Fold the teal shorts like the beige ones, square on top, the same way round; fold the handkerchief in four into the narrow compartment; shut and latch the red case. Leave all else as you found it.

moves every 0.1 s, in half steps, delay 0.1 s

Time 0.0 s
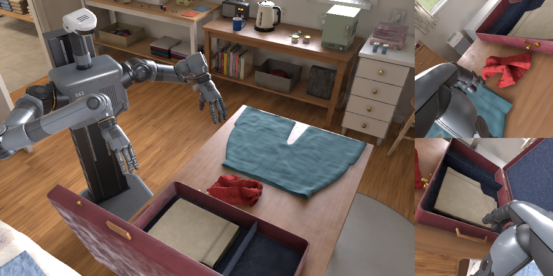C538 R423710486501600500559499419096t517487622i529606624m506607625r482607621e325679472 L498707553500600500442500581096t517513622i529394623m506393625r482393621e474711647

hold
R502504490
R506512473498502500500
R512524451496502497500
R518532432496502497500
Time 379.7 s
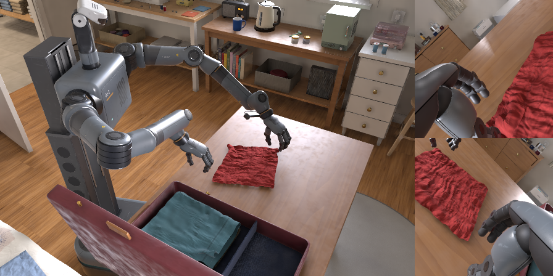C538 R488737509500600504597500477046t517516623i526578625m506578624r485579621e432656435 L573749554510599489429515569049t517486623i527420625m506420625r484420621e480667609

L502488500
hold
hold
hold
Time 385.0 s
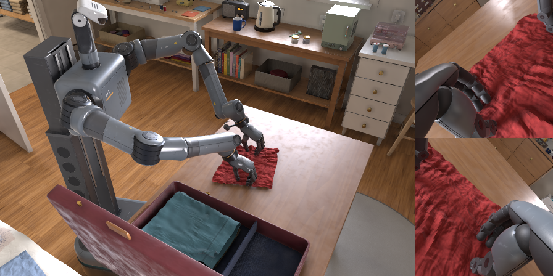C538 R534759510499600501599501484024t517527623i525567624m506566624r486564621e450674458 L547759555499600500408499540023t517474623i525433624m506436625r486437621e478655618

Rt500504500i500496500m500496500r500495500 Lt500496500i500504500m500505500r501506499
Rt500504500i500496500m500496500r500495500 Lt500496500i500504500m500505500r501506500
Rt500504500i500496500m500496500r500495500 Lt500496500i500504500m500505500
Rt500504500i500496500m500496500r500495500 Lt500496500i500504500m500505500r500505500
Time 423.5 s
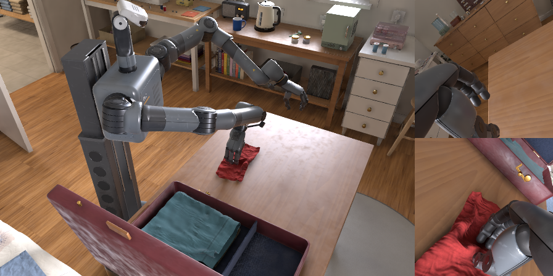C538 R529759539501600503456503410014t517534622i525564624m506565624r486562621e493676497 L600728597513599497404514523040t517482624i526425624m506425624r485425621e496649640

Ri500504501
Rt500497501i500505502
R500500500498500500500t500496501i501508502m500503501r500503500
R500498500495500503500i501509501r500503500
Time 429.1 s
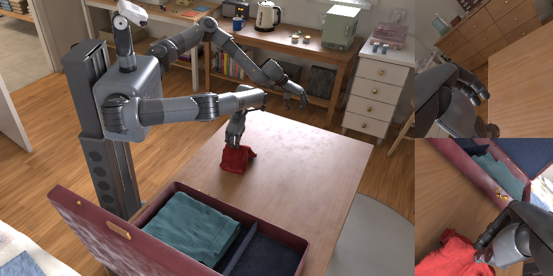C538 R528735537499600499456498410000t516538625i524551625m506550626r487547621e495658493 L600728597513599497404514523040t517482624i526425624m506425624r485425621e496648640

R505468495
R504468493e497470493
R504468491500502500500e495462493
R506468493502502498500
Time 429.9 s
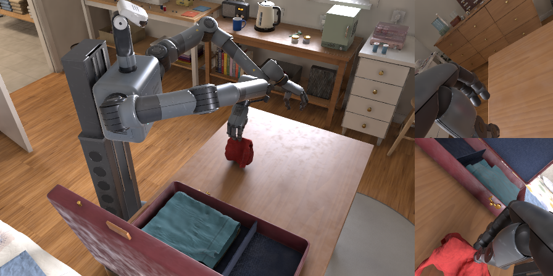C538 R530724534500600500455500411000t516538625i524551625m506550626r487547621e495649490 L600728597513599497404514523040t517482624i526425624m506425624r485425621e496648640

hold
R498500500
hold
hold
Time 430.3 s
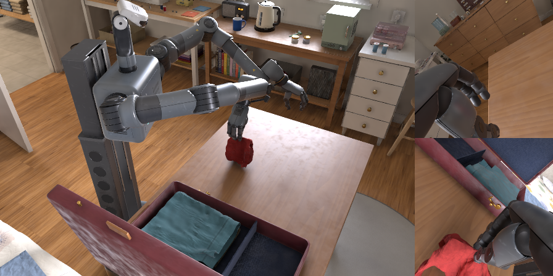C538 R530724534500600500455500411000t516538625i524551625m506550626r487547621e495649490 L600728597513599497404514523040t517482624i526425624m506425624r485425621e496648640

hold
hold
hold
hold
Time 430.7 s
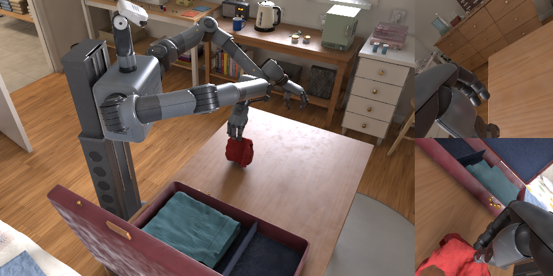C538 R530724534500600500455500411000t516538625i524551625m506550626r487547621e495649490 L600728597513599497404514523040t517482624i526425624m506425624r485425621e496648640

hold
hold
R509498486
R519494469502502498500e498484479
R528490451505504497500e497474467
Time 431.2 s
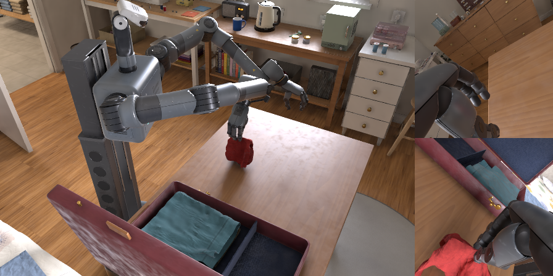C538 R531724532500600500454500411000t516538625i524551625m506550626r487547621e495648488 L600728597513599497404514523040t517482624i526425624m506425624r485425621e496648640

R535488438507502495500e497474456
R536488432507502495500e496482450
R536490432507502497500e493486452
R536492432507502497500
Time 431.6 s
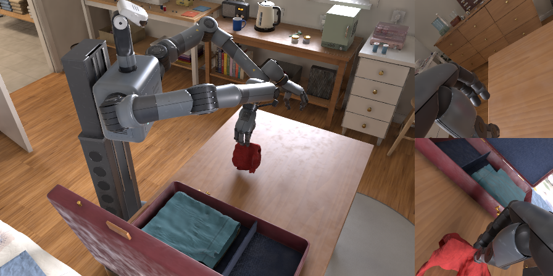C538 R538721519503600505453506412000t516538625i524551625m506550626r487547621e493643478 L600728597513599497404514523040t517482624i526425624m506425624r485425621e496649640

R536490432507504495500
R536492432507504495500
R534494431505502497500
R535496429505502497500
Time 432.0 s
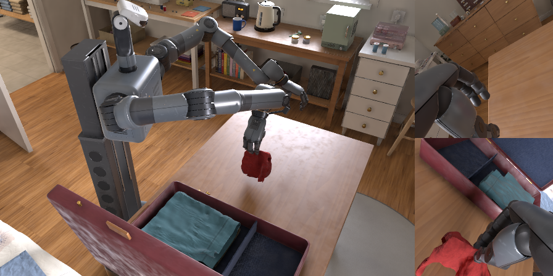C538 R545720506506599510451511414000t516538625i524551625m506550626r487547621e492642470 L600728597513599497404514523040t517482624i526425624m506425624r485425621e496648640

R535498429507502495500
R533500429507502495500
R530500431507502495500
R530500431505504495500
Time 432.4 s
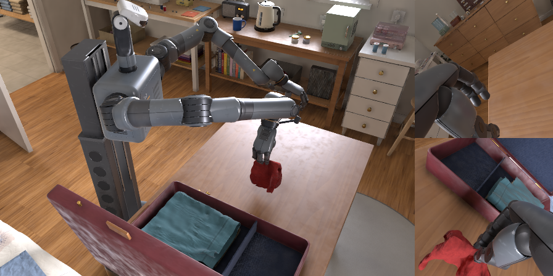C538 R554719489509599515450517415000t516538625i524551625m506550626r487547621e489643460 L600728597513599497404514523040t517482624i526425624m506425624r485425621e496648640

R531500429505504495500
R531502429507502495500
R531502429507502495500
R529502428507502495500
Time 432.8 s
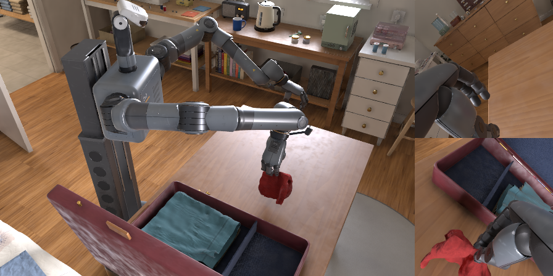C538 R560719473512597520449523417000t516538625i524551625m506550626r487547621e487646454 L600728597513599497404514523040t517482624i526425624m506425624r485425621e496648640

R527502426505504495500
R527504428505504495500
R526504430505502495500
R520504443505502497500
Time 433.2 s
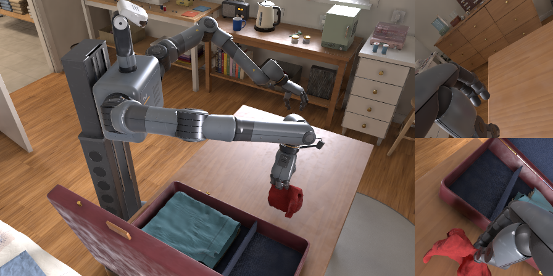C538 R566720457516596524448528419000t516538625i524551625m506550626r487547621e487650451 L600728597513599497404514523040t517482624i526425624m506425624r485425621e496648640

R515502458504502499500
R508502479
hold
R500500502498500498500
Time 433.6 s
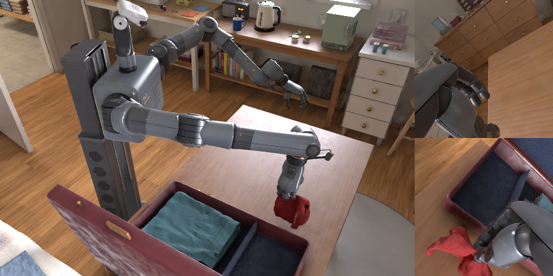C538 R569720450516595526448531421000t516538625i524551625m506550626r487547621e487652451 L600728597513599497404514523040t517482624i526425624m506425624r485425621e496648640

R498498500
hold
hold
hold
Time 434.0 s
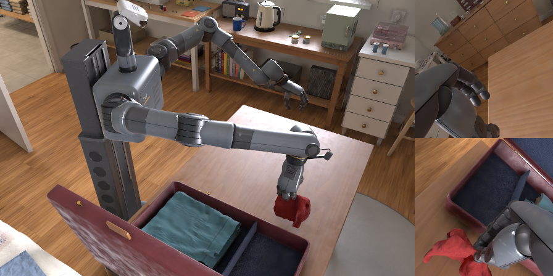C538 R569720450517595525448531420000t516538625i524551625m506550626r487547621e487651451 L600728597513599497404514523040t517482624i526425624m506425624r485425621e496648640

hold
hold
hold
R500500500
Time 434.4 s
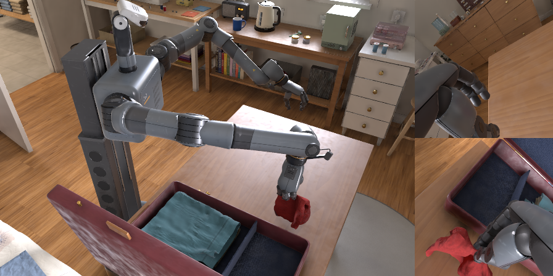C538 R569720450517595525448531420000t516538625i524551625m506550626r487547621e487651451 L600728597513599497404514523040t517482624i526425624m506425624r485425621e496648640

hold
hold
hold
hold
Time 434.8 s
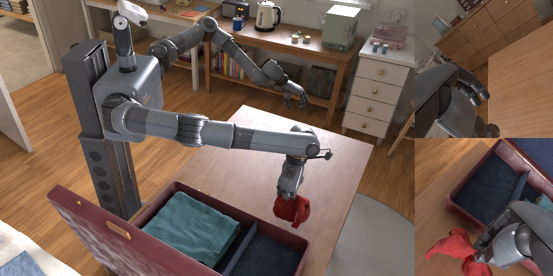C538 R569720450517595525448531420000t516538625i524551625m506550626r487547621e487651451 L600728597513599497404514523040t517482624i526425624m506425624r485425621e496648640

hold
hold
hold
hold
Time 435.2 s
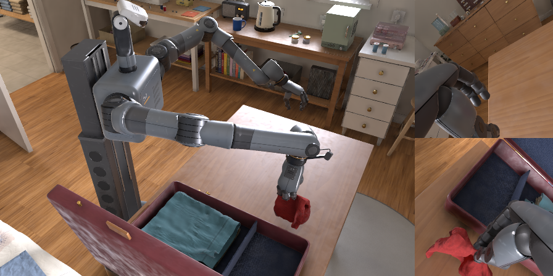C538 R569720450517595525448531420000t516538625i524551625m506550626r487547621e487651451 L600728597513599497404514523040t517482624i526425624m506425624r485425621e496648640

hold
hold
hold
hold
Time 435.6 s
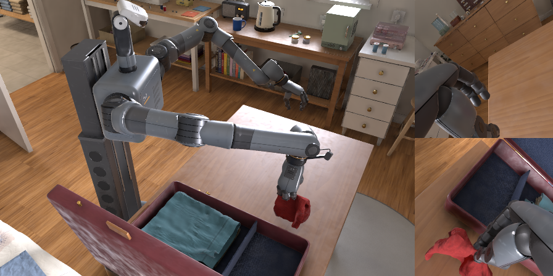C538 R569720450517595525448531420000t516538625i524551625m506550626r487547621e487651451 L600728597513599497404514523040t517482624i526425624m506425624r485425621e496648640

hold
hold
hold
R503512496
R507524493500500502500
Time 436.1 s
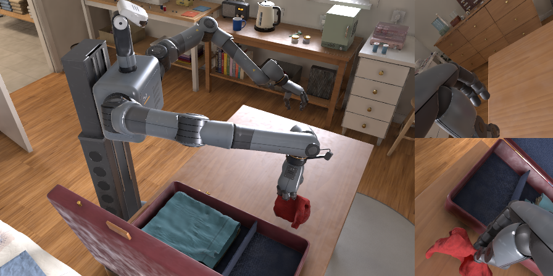C538 R569720450517595525448531420000t516538625i524551625m506550626r487547621e487652451 L600728597513599497404514523040t517482624i526425624m506425624r485425621e496648640

R509536486
R510542482498500502500
R504536478496500501500
R498524479496500501500
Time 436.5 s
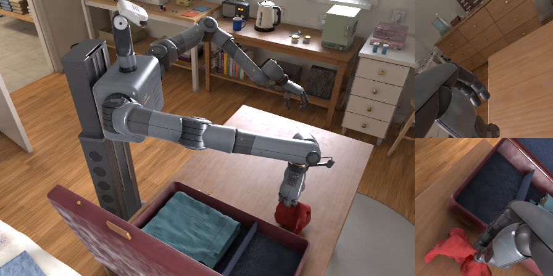C538 R571728446516596524448529420000t516538625i524551625m506550626r487547621e489659455 L600728597513599497404514523040t517482624i526425624m506425624r485425621e496648640

R491512476
R483504472
R477500465
R473500460
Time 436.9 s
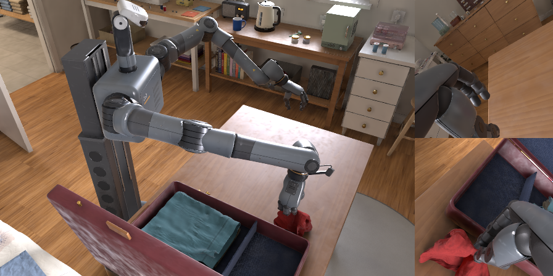C538 R569731442515596523447527419000t516538625i524551625m506550626r487547621e488659452 L600728597513599497404514523040t517482624i526425624m506425624r485425621e496648640

R473500460
R473500460
R475502460
R475506462
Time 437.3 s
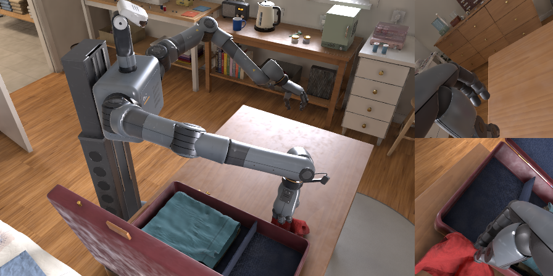C538 R563731433515596523447528420000t516538625i524551625m506550626r487547621e483656444 L600728597513599497404514523040t517482624i526425624m506425624r485425621e496648640

R475510462
R477512463
R479514465
R480518469
